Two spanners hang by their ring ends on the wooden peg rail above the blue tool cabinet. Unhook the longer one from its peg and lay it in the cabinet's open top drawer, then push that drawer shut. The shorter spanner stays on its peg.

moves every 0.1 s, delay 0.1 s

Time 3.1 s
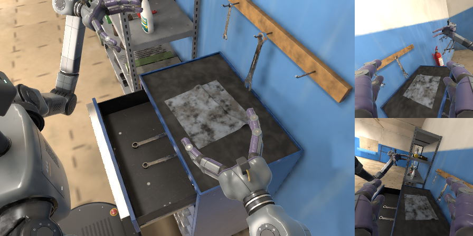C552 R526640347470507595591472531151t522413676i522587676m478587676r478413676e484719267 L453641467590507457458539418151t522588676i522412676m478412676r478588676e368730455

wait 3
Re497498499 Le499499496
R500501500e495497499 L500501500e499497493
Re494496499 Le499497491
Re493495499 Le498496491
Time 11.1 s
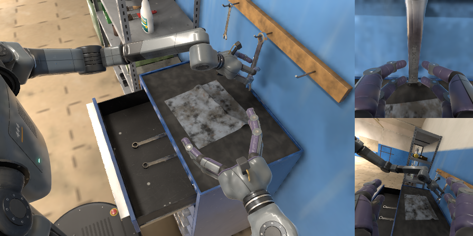C552 R526640347470507595591472531151t522413676i522587676m478587676r478413676e462696264 L573687460579550535540500408036t522527675i522473676m478473676r478528675e416670454

Li500499500
hold
L500500501
hold
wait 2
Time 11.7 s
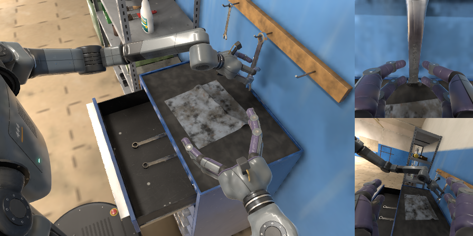C552 R526640347470507595591472531151t522413676i522587676m478587676r478413676e462696264 L573687460580550534540500408038t522528676i522471676m478472676r478529676e416670454

Lt500492500i500509500m500509500r500492500
Lt500489500i500512500m500511500r500488500
Lt500499499i500503499m500503499r500498499
Lt500494498i500510497m500510497r500490497
Lt500488495i500517493m500516493r500484494
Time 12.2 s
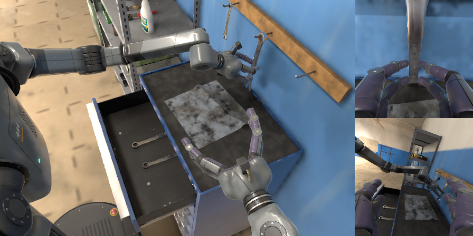C552 R526640347470507595591472531151t522413676i522587676m478587676r478413676e462696264 L573687460580550534540500408025t522522675i522478676m478480676r478521675e416670454

Lt500483494i500523491m500522491r500478492
Lr500485494
Li500522491m500510496r500491496
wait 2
L497494499
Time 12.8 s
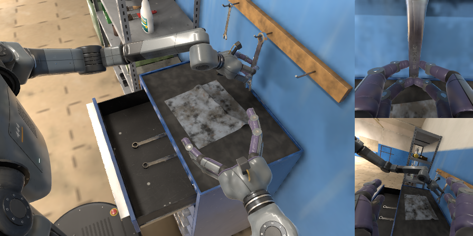C552 R526640347470507595591472531151t522413676i522587676m478587676r478413676e462696264 L573687460580550534540500408020t522520675i522481675m478493671r478508671e416670454

L493489497
L486489494
L479492491
L472494488
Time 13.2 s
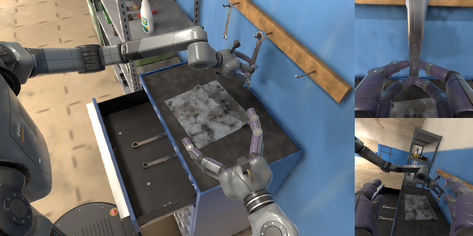C552 R527640347470507595591472531151t522413676i522587676m478587676r478413676e462696264 L570684459579550534540500408020t522520675i522481675m478493671r478508671e414670455

L468495487499500500500
L469496489494501500500
L473496493488502499500
L477496497484503499500
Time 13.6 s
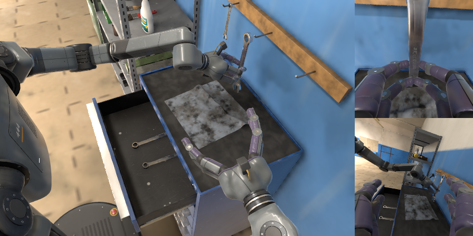C552 R526640347470507595591472531151t522413676i522587676m478587676r478413676e462696264 L557683453580551532539496408019t522520675i522481675m478493671r478508671e404672460

L478497498483504499500
L479496499485504500500
L480497499487503501500
L485496498490502500500
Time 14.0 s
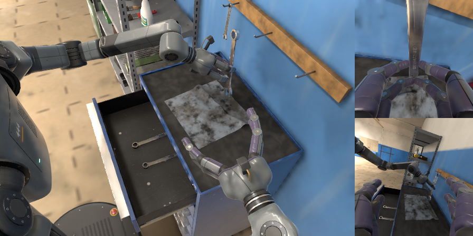C552 R526640347470507595591472531151t522413676i522587676m478587676r478413676e462696264 L547682452581556515535475410019t522520675i522481675m478493671r478508671e393672464

L490497499494501500500
L495498500497500500500e496503500
L499498500499500500500
L500499500
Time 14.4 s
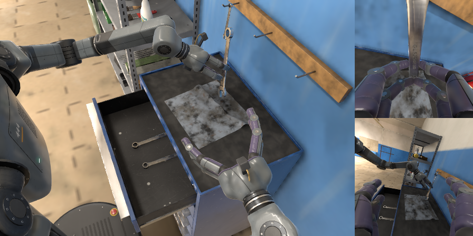C552 R526640347470507595591472531151t522413676i522587676m478587676r478413676e462696264 L542681451581558508533466412019t522519675i522481675m478493671r478508671e388672466

hold
hold
hold
L499499499
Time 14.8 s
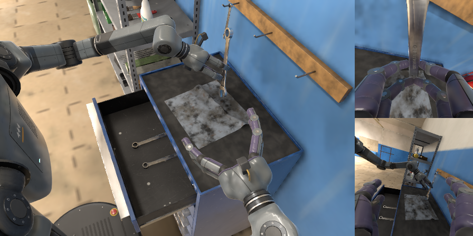C552 R526640347470507595591472531151t522413676i522587676m478587676r478413676e462696264 L542681451581558508533466412019t522520675i522481675m478493671r478508671e388673466

L499499499
hold
hold
L493498499497501500500
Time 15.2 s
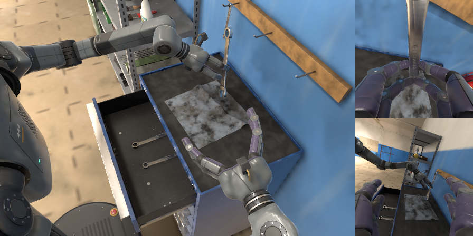C552 R527640347470507595591472531151t522413676i522587676m478587676r478413676e462696264 L542681451581558508533466412019t522520675i522481675m478493671r478508671e388673466

L486498499493501501500
L478498499490501503500
L471497498487502504500
L465497498484502505500
